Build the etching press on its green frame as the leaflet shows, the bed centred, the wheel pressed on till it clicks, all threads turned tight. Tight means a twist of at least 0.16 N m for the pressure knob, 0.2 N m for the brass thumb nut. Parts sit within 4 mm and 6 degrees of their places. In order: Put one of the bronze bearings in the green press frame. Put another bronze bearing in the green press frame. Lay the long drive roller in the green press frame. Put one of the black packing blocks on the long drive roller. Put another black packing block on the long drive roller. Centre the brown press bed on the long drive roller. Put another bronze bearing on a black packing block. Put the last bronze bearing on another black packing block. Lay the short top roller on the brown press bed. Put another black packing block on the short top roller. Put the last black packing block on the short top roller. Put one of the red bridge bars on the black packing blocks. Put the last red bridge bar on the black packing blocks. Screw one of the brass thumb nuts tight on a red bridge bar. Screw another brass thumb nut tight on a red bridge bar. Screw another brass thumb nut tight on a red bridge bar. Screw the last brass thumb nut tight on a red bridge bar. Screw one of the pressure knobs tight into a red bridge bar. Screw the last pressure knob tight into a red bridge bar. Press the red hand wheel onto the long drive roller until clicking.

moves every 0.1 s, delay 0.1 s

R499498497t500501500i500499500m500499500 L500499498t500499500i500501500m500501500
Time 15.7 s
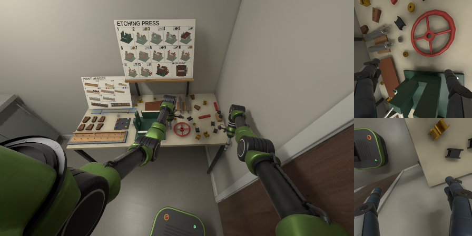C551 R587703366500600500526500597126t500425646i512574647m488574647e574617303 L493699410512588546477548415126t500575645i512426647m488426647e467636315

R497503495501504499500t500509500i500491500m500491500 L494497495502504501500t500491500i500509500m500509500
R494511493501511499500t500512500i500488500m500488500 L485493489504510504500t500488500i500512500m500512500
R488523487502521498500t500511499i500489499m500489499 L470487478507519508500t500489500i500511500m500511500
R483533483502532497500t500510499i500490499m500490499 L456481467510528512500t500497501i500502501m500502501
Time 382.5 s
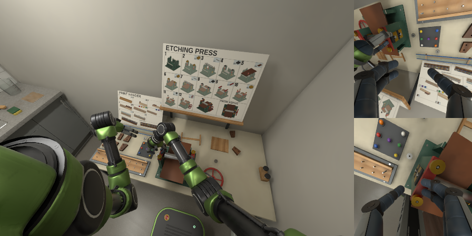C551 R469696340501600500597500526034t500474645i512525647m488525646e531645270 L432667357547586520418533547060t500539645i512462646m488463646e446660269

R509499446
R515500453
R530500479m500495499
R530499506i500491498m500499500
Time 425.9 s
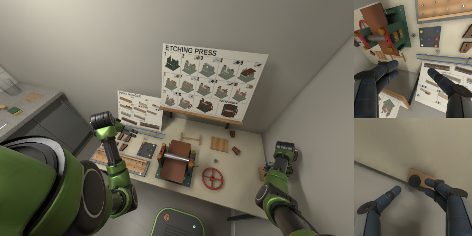C550 R652720312500600500474500597048t500467645i512532647m488531646e592645265 L432667357547586520418533547060t500539645i512462646m488463646e445660269

hold
hold
R499510500
R499520501
R499527501
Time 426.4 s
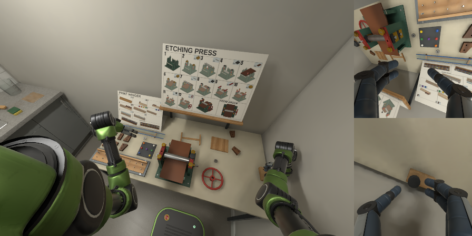C550 R652721313500600500474500597048t500467645i512532647m488531646e592645266 L432667357547586520418533547060t500539645i512462646m488463646e445660269

R499525501
R500517500
hold
hold
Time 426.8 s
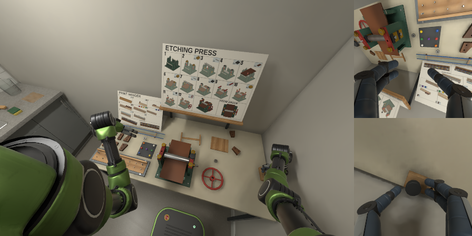C550 R651729313500600500474500597048t500467645i512532647m488531646e594642269 L432667357547586520418533547060t500539645i512462646m488463646e445660269

hold
hold
R499499499500501500500t500508500i500491500m500492500
Rt500512500i500488500m500489500
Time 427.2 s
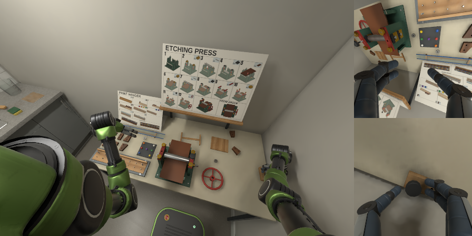C550 R652729313500600500474500597047t500467645i512532647m488531646e594642269 L432667357547586520418533547060t500539645i512462646m488463646e445660269

Rt500512500i500488500m500489500
Rt500501500i500498500m500499500
Rt500506498i500495498m500496499
Rt500513495i500491497m500491497
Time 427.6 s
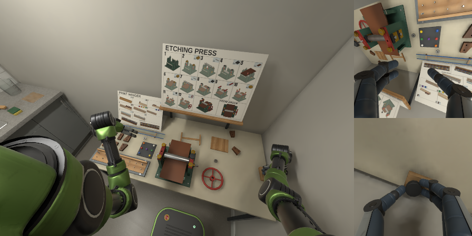C550 R652729313500600500475500597029t500476646i512522647m488523646e594642269 L432667357547586520418533547060t500539645i512462646m488463646e445660269

Rt500517494i500487496m500487496
R500497499500499500500t500514495
R500488499t500514495i500487496m500486496
R499477499
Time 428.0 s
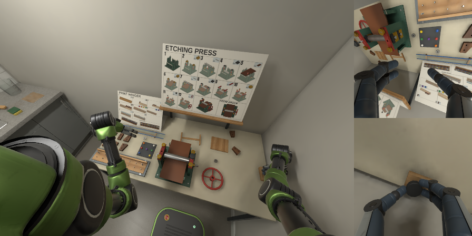C550 R652729313500600500475500597024t500479644i512520646m488522646e594642269 L432667357547586520418533547060t500539645i512462646m488463646e445660269

R497468500500498500500
R491465500500496500500
R479465504500488500500
R463468507500480499500
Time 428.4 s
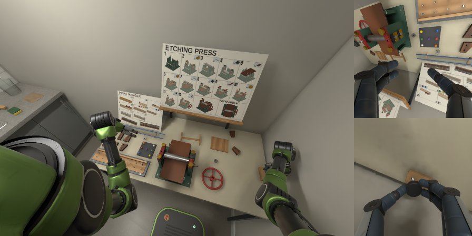C550 R650720313500600500472500596024t500479644i512520646m488521646e591645266 L432667357547586520418533547060t500539645i512462646m488463646e445660269

R446470511500470499500
R433471514500464499500
R425471515500461499500
R422471515499461500500
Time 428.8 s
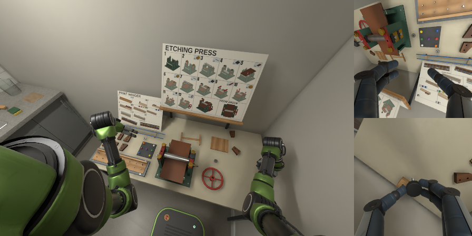C550 R634710318501600501443500582024t500479644i512520646m488521646e579652259 L432667357547586520418533547060t500539645i512462646m488463646e445660269

R422471515498462500500
R423471515498462500500
R423472515498463501500
R423472515498463501500
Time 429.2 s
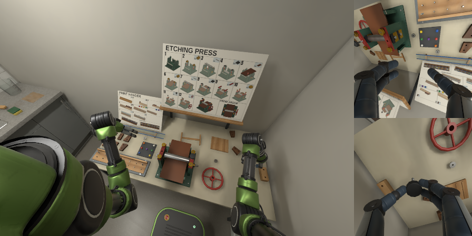C550 R609700323502600499414502550024t500479644i512520646m488521646e567657252 L432667357547586520418533547060t500539645i512462646m488463646e445660269

R423473515498463501500
R422473515498463501500
R422474515498463502500
R422475515498462502500
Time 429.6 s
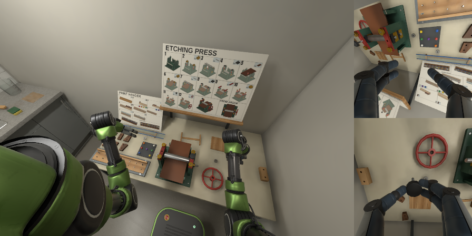C550 R583691328502600498401503511024t500479644i512520646m488521646e560658248 L432667357547586520418533547060t500539645i512462646m488463646e445660269

R422476516499461502500
R422477516500459502500
R422478516500458502500
R421480515500458502500
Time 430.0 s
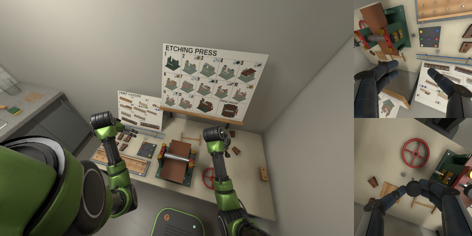C550 R558684334502600497406501467024t500479644i512520646m488521646e554658249 L432667357547586520418533547060t500539645i512462646m488463646e445660269

R420482515500457502500
R419484514501457502500
R419488512501456502500
R418491510501456503500
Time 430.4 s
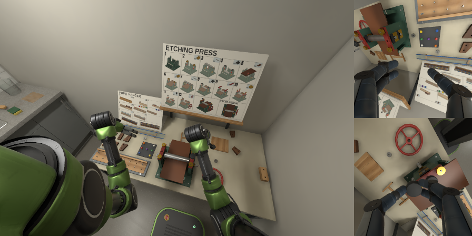C550 R532678339503600498432500427024t500479644i512520646m488521646e548657252 L432667357547586520418533547060t500539645i512462646m488463646e446660269

R418495508500457502500
R417498507500457503500
R418501506501457502500
R419502505501458502500
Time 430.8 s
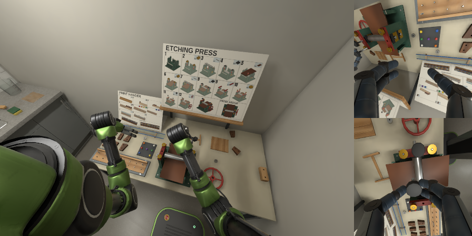C550 R505677342502600499474499403024t500479644i512520646m488521646e541654256 L432667357547586520418533547060t500539645i512462646m488463646e446660269

R426505504501461502500
R436508503500467502500
R455511502500476502500
R472512501501486502500
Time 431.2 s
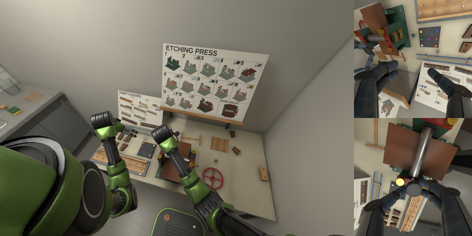C550 R482679343502600500517499401024t500479644i512520646m488521646e533651260 L432667357547586520418533547060t500539645i512462646m488463646e446660269

R487509499501493502500
R496505499
hold
hold
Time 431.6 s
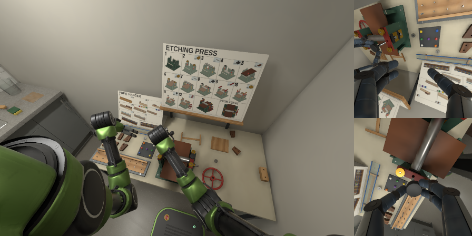C550 R476681344500600500526500403024t500479644i512520646m488521646e531650260 L433667357547586520418533547060t500539645i512462646m488463646e446660269

hold
hold
Rt500513496m500486495
hold
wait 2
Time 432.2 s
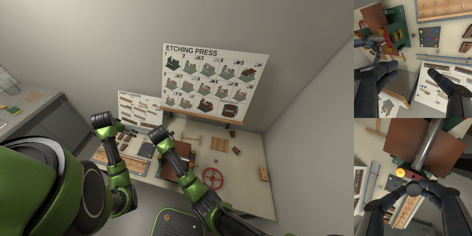C550 R477682344500600500526500403024t500479645i512519646m488521646e531650260 L432667357547586520418533547060t500539645i512462646m488463646e446660269

hold
R502499498
hold
hold
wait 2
